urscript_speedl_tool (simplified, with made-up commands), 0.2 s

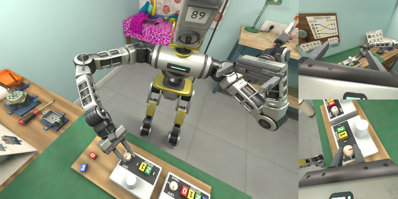R -49 578 193, 57 71 -42, -60 0 -80, 30. L 275 234 295, -82 7 -56, -53 25 81, 110. Base. Camera 678, 6 75 66, 100 -8 0

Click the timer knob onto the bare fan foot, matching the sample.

right: speedl(in_tool([-0.009, 0.000, 0.044, 0.03, -0.01, -0.02]), a=5)
right: rq_move(255)
left: speedl(in_tool([0.000, 0.000, 0.000, 0.00, 0.00, 0.00]), a=5)
left: rq_move(0)
set_base([0.000, 0.000, 0.00])
